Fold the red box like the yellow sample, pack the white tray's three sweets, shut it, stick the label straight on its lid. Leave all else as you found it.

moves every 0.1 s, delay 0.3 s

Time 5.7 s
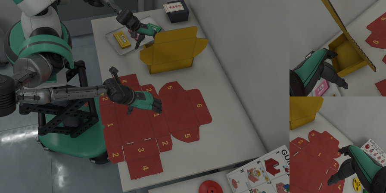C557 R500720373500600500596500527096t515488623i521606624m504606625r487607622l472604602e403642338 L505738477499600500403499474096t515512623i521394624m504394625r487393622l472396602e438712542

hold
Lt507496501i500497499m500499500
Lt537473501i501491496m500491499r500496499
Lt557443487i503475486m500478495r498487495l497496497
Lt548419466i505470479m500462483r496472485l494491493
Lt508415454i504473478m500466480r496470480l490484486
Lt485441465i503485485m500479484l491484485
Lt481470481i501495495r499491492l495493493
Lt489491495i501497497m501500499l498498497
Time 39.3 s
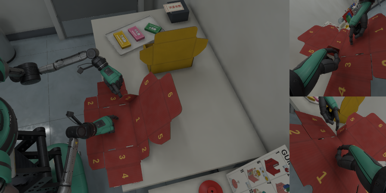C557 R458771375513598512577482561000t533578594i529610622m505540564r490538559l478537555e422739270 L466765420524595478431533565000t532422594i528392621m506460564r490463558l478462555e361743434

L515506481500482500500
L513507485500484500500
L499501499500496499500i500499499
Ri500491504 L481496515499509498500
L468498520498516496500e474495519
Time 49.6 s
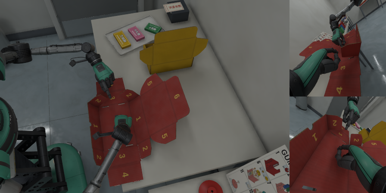C557 R473769373499600506490494599000t533578594i529610621m505540564r490538559l478537555e439723273 L454760423524591467447541574000t532422594i529390621m506460564r490463558l478462555e349727454

L476513517491488489500
L474516514491488489500
L474519513492488489500
L475520512492488488500
Ri499479504 L476520511492488488500
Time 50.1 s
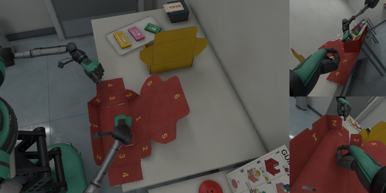C557 R473769373499600506490494599000t533578594i529610622m505540564r490538559l478537555e439723273 L443762434548578459442563552000t532422594i529390621m506460564r490463558l478462555e328731448

L477521510492487489500
Ri498478504 L481525507493487489500e493517462
L487529502494487488500e502518462
L494533497495487488500e511519462
Ri499478505 L499536494496487488500e519520463
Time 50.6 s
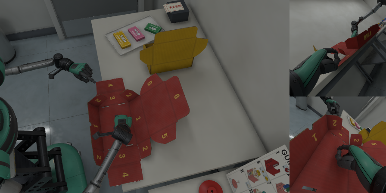C557 R473769373499600506490494599000t533578594i529610621m505540564r490538559l478537555e439723273 L430771441572559463448581528000t532422594i529390621m506460564r490463558l478462555e316741428

L511531494497489491500e527517474
L530519498498493495500e533513491
L533507501
L519503501
hold
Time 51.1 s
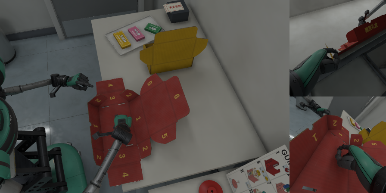C557 R473769373499600506490494599000t533578594i528610621m505540564r490538559l478537555e440723273 L427787440589539478462592510000t532422594i529390621m506460564r490463558l478462555e322751410

L500500500500500500500
hold
Ri499477506
L501488500500502502500
L501467498501505504500
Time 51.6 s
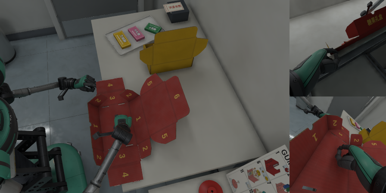C557 R473769373499600506490494599000t533578594i528610621m505540564r490538559l478537555e440723273 L436789440590537479464593508000t532422594i529390621m506460564r490463558l478462555e330753410

Ri499477505 L501451493502507506500e470488514
L503447485502508506500e470485518
L505451477501509506500e476485519
L508457470501509505500e484486519
L510464464502510504500i501498499e490488520
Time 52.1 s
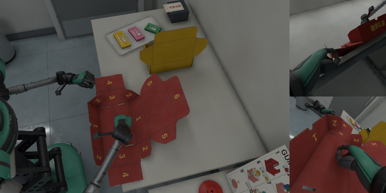C557 R473769373499600506490494599000t533578594i529610622m505540564r490538559l478537555e440723273 L436777439587542475459591512000t532422594i528391622m506460564r490463558l478462555e322750413

L511471460502511504500e497490521
L513480456502511504500i502497499e504493521
L514487454502512503500e511495520
L508496474
L498504510499498499500
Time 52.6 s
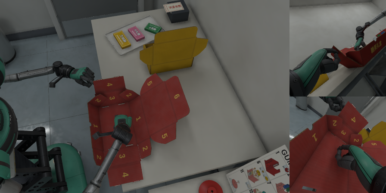C557 R473769373499600506490494599000t533578594i529610622m505540564r490538559l478537555e439723273 L439756422577552462454586523000t532422594i528391621m506460564r490463558l478462555e315743424

Ri499478504 L489509534498492498500
L485508539499493498500
L481505532501499501500i500501501e489492505
L477501520503508505500
L477497511505514508500
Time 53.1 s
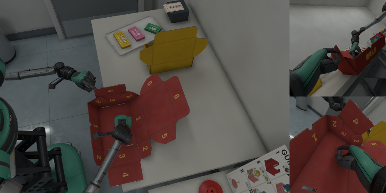C557 R473769373499600506490494599000t533578594i529610622m505540564r490538559l478537555e440723273 L440755417574552459454585525000t532422594i529388621m506460564r490463558l478462555e315742426

L481492506506515509500i500501500
L490485501506515509500
Ri499478505 L502475496506515508500
R499503493 L514471491507515508500
R499484490494500499500 L521473488509515508500e533473540
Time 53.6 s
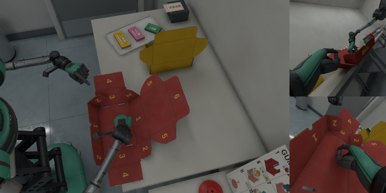C557 R473769373499600506490494599000t533578594i529610621m505540564r490538559l478537555e440723273 L428754427564561453451579537000t532422594i529390622m506460564r490463558l478462555e311734436

R500469482497502499500 L525478485509513508500e538474536
R500462471502505500500i500499500 L526482482510510508500
R501468461506507500500i501516497 L527488478511505509500
R505476457507508500500i501518496 L530494474513499510500
R510486455507508500500i500512497 L533499470513496510500
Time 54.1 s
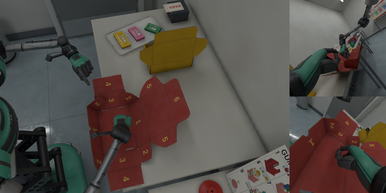C557 R473762369500600503491497600000t533578594i528589626m505540564r490538559l478537555e440720269 L435742422540576448454565560000t532422594i529390621m506460564r490463558l478462555e324721455

R515496453508508500500i500507498 L535501468514495510500
R518502452508508500500 L535504467514494510500
R520504451508509499500 L531509467513494509500
R520505451508509499500 L525517470511493509500
R520505452508508499500 L518526473509490508500
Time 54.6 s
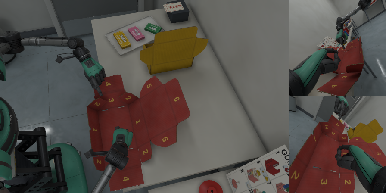C557 R477751347502599516505484599000t533578594i529608622m505540564r490538559l478537555e430713247 L450740409523592467444540573000t532422594i529390621m506460564r490463558l478462555e346717461

R521506456508508499500 L512534476508488507500
R523507461509508499500e488489488 L509540477507487507500
R526508472507508499500 L507541479506489506500
R531510486505509499500 L505539483505491505500
R535513502503509499500 L503536489504494503500
